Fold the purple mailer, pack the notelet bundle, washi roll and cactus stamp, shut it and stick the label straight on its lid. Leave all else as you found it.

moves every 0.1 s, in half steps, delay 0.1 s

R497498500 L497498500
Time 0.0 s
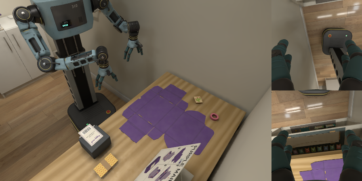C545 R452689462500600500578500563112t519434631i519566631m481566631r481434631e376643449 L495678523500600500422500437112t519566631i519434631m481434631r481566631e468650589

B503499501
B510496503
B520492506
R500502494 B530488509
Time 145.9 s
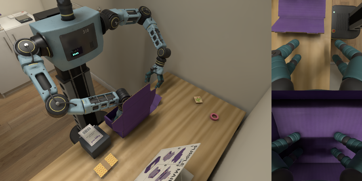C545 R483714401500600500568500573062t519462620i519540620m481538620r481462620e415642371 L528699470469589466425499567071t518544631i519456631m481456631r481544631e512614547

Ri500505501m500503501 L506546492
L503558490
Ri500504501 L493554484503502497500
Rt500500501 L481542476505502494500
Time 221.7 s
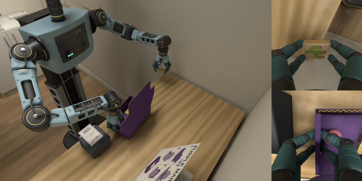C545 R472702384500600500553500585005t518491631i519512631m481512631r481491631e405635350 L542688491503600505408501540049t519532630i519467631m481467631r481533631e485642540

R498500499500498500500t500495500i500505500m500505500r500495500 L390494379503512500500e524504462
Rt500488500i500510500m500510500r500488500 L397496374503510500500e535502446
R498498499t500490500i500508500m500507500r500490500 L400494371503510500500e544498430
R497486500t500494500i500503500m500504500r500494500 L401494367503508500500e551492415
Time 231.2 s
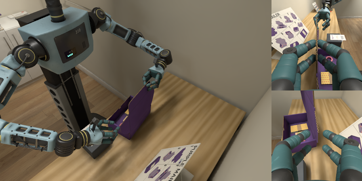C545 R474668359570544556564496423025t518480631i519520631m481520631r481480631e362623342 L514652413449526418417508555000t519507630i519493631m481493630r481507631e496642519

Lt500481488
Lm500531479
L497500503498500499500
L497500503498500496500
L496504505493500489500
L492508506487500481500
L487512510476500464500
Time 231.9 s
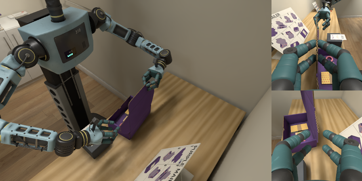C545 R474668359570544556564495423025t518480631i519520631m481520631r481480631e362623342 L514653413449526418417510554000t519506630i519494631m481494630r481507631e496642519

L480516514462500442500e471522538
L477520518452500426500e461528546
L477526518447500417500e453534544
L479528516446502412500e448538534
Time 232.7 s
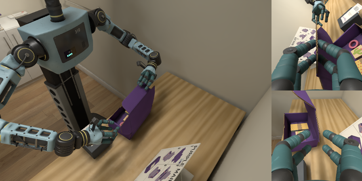C545 R474668359570544556564495423025t518480631i519520631m481520631r481480631e363623342 L508657416464517408455583533000t519506629i519494631m481494630r481506631e484650529

L493538505472506400500
L497538503472502400500
L500538500472498400500e461524506
L504538498470494402500
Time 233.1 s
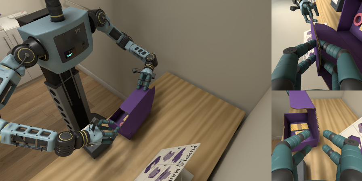C545 R474668359570544556564495423025t518480631i519520631m481520631r481480631e363623342 L507662417470518406507598516000t519507630i519494631m481494630r481506631e478655530

L508536496466490404500
L510534495464490412500i500532478
L512530495464492425500
L508520496476496451500t500489495i500517491m500516491r500481490
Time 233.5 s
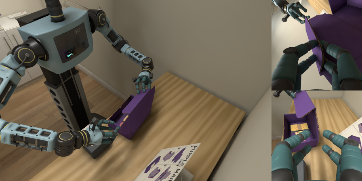C545 R474668359570544556564495423025t518480631i519520631m481520631r481480631e362623342 L508667416482511402556583499000t519507630i519494631m481494630r481507631e469660529

L502508501496498486500t500499500i500500501m500499500r500499500
R500500503 L495496506516500521500t500502500i500498500m500497500r500502500
L491484508530502549500t500504499i500496500m500496500r500504499
L489478507536504567500t500500499i500500499m500500499r500500499e558458533
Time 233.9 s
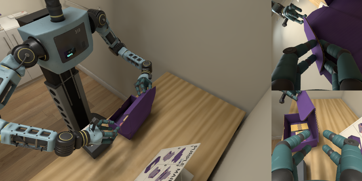C545 R474668359570544556564495423025t518480631i519520631m481520631r481480631e363623342 L509669416485507401568573494001t519509631i519492631m481492630r481509632e466663527

L492472506535506576500t500502500i500499500m500499500r500502500
L493470505531506584500t500507501i500491500m500491501r500509500
L497468503529506587500t500508501i500488500m500488501
L499468504524504580500t500507500i500488499r500508499
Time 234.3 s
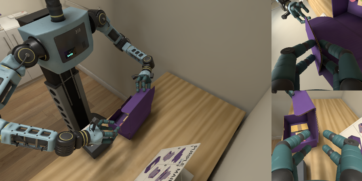C545 R474668359570544556564495423025t518480631i519520631m481520631r481480631e362623342 L507665417477518404534594509009t519513630i519488631m481488631r481512631e474656531

L501470508519504568500t500504500i500492499m500496500r500504500
L503474521514502551500i500498499
L512478536512500539500i500502500r500501500
L519476552510498532500
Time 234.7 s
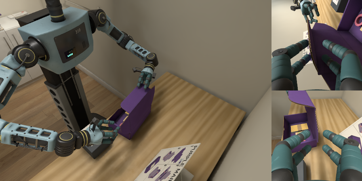C545 R474668359570544556564496423025t518480631i519520631m481520631r481480631e362623342 L507661418468518407495598521027t519520631i519476631m481480631r481519631e479653531

L526474566508498531500i500503501e507472538
L529476571509496536500e508468541
L533480572514494543500
L537486571523486556500
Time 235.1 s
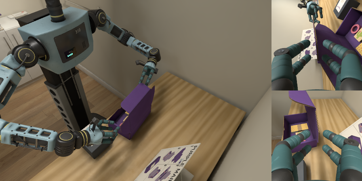C545 R474668359570544556564495423025t518480631i519520631m481520631r481480631e362623342 L511657427466517408477594526024t519520631i519479631m481480631r481520631e480649537

L541492566538476573500
L543498560552464591500
L546502554563456605500
L545504546566454605500
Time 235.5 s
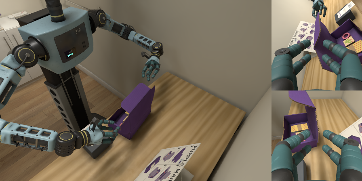C545 R474668359570544556564495423025t518480631i519520631m481520631r481480631e362623342 L518655438470522407441572537024t519520631i519480631m481480631r481520631e482641545

L543508536562454597500
L536516520550464574500
L526530503534476547500
L513544488e517508477
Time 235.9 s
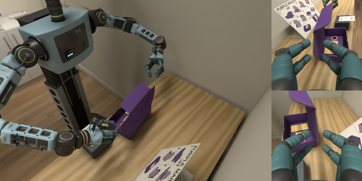C545 R474668359570544556564495423025t518480631i519520631m481520631r481480631e362623342 L525657444475539411407517533024t519520631i519480631m481480631r481520631e486631549

L502558476508494509500
L496556473
hold
L496518492
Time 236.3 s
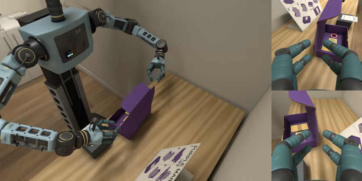C545 R474668359570544556564496423025t518480631i519520631m481520631r481480631e362623342 L527665441475544413404504529024t519520631i519480631m481480631r481520631e488633545

hold
hold
hold
hold
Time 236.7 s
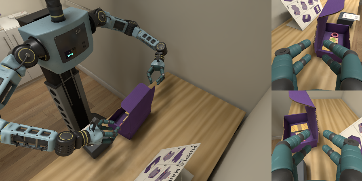C545 R474668359570544556564495423025t518480631i519520631m481520631r481480631e362623342 L527668440476544413404505529024t519520631i519480631m481480631r481520631e488634544

L497498500
R503502505t500502500i500496499m500496499r500505499 L497500495498502499500t500498500i500504499m500504499r500497499
R514508512t500505498i500491497m500491497r500510497 L497506485498504499500t500495498i500510497m500509497r500491497
R524514521500498497500t500505500i500495500m500495500r500506500 L496514471497504500500t500496500i500505500m500505500r500496500
R532520527i500497501m500497501r500504501e533524501 L494520461497504500500t500497501i500504501m500503501r500497501
R537522531t500503501i500498501m500498501r500501501 L490522455498504499500t500498501i500502501m500502501r500499501
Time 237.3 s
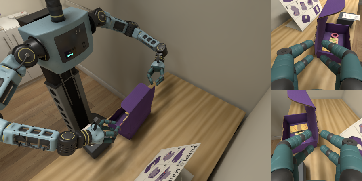C545 R476669361570544556564495423015t518484630i519514630m481515630r481487630e364625342 L527669438475543413405505530014t519516630i519486630m481485630r481515629e489636542

R535520530t501500500i500500501m500500501 L489522457t500496501r500497501
R531516526t500506498i500490497m500490497r500510496 L487518463t500494498i500509496m500509497r500491497
R523514522t500502500i500498500m500498500r500501500 L489514470498500499500t500498500i500501500m500501500r500498500
R516508516t500504499i500494498m500493498r500507498 L488508480i500499501
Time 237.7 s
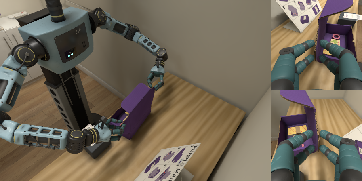C545 R482673365570543557565495424010t519486630i519512631m481512631r481489631e369629343 L525672431473543414405505532007t519512631i519489630m481488630r481512630e490640536

Rt500507497i500489495m500489495r500511495 L493506489
Rt500499501i500503501m500503501r500496501
Rr500494502
Rt500503499i500494498m500492497r500507497 L499498502t500495500i500505500m500504501r500496501
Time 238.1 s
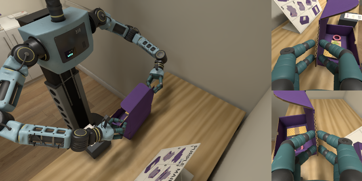C545 R484674367570543557565495424000t519490629i519507629m481509630r481493629e371630343 L524674428473542413406506532007t519512631i519489631m481488631r481511631e490641534

R499500502t500513494i500480490m500479490r500521490
Rt500519490i500472483m500471483r500530482 Lt500495500i500506500m500505500r500495500
Rt500516491r500527483 Lt500500499i500504500r500495500
Ri500476485 Lt500492496i500512494m500512494r500489494
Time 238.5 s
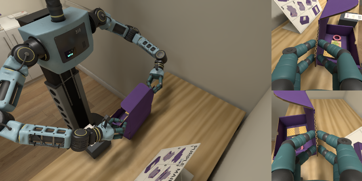C545 R484674367570543557565495424000t519492629i519505629m481507629r481494629e371630343 L524674428473542413405506532000t519509632i519492632m481491632r481508632e490641534

Lt500484491i500522486m500523487r500478487
Rt500515492 Lt500479488i500529479m500530480r500471480
Lt500480489i500528480
Li500528481e497510495
Le483530486
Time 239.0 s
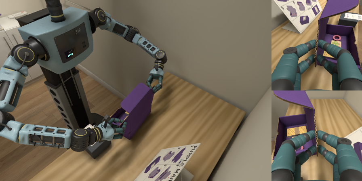C545 R484674367570543557565495424000t519492629i519505629m481507629r481494629e371630343 L524674428473542413406506532000t519507630i519494631m481493631r481506630e490641534

Le471548476
L499498502e462560465
Le456564455
Le457560451
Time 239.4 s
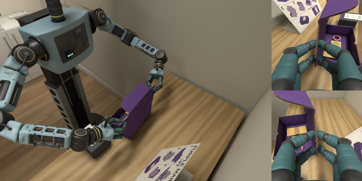C545 R484674367570543557565495424000t519492629i519505629m481507629r481494629e371630343 L524674428473542413406506532000t519507630i519494631m481493631r481506630e486647532

Re499522510
R499498502e496542523
Re494560535
Re497570544
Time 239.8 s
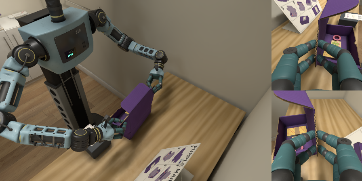C545 R484674367570543557565495424000t519492629i519505629m481507629r481494629e371633344 L524674428473542413405506532000t519507630i519494631m481493631r481506630e481655526

Re502576551
Re507580560
Re513582568
Re521580575
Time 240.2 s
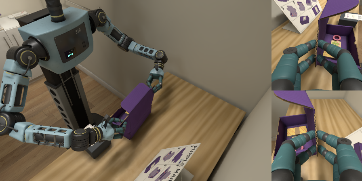C545 R484674367570543557565495424000t519492629i519505629m481507629r481494629e370644352 L524674428473542413405506532000t519507630i519494631m481493631r481506630e481655526

R497502500e518562562 L497500503500498500500e494508492
R496502502499504502500e509536539 L497500503501496498500e488512493
R493502505497510503500 L493500505504490498500
R491502508496518505500 L488502505507482498500
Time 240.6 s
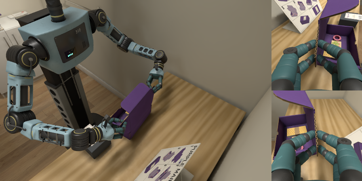C545 R484674367571544556564495423000t519492629i519505629m481507629r481494629e373655361 L524674428474543413405506531000t519507630i519494631m481493631r481506630e480655525

R488502511495524506500 L485502506508474499500
R487504512495528509500 L482502506510468501500
R487504515498532514500t500514493m500473482 L481502505515466504500
R489504517502532520500 L479502503519464508500t500482491i500528481r500473482
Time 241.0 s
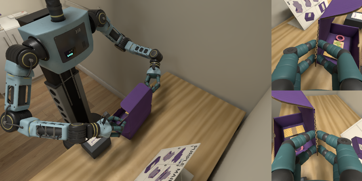C545 R483674369576547545554495416000t519492629i519505629m481507630r481494629e368655363 L522674429487546412402505518000t519507630i519495630m481493631r481506630e476657529

R490504521505536522500 L476502501521462512500
R491504524505538522500 L473504498521458515500
R490506531506540521500 L467506496520456514500
R489508535506544521500 L463508495517456514500
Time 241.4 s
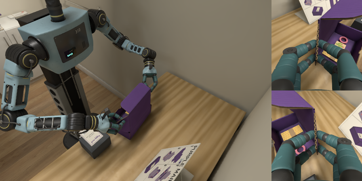C545 R481674371578554531536502407000t519492629i519505628m481507630r481494630e364655364 L520674429503554416400498496000t519507630i519495630m481492631r481505630e472656534

R489510541508546515500 L457510492511454515500
R492510543511546512500i500478487r500527482 L457512490506454515500
R494512545512546505500 L456514487500452513500
R496514541511548499500 L459514486494452510500
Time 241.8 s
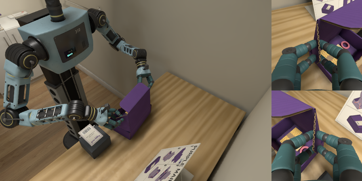C545 R480675376581557513511508401000t519492629i519505627m481506630r481493630e361658371 L514674429520557420405492470000t519507630i519494629m481493631r481506631e465659536

R498514540508546494500i500479488r500529480 L462516486492454506500t500481490i500528483r500471480
R499516536506546490500 L466516487490456502500
R499516533503544487500i500480490r500529479 L469518487488456498500
R500518531502542486500 L471518488488458495500
